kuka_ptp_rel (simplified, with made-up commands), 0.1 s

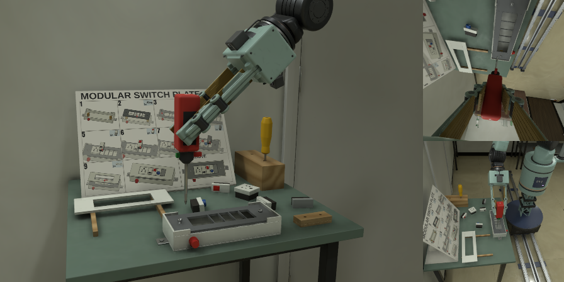R joints 54 38 129 -66 -40 16, 614 -478 220, 72 -1 -69, 0 100 -1, 41. Torso joints 152. Camera 812 219 344, -33 -92 -20, -94 33 1

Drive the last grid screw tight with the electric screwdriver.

GRIP(30.2)
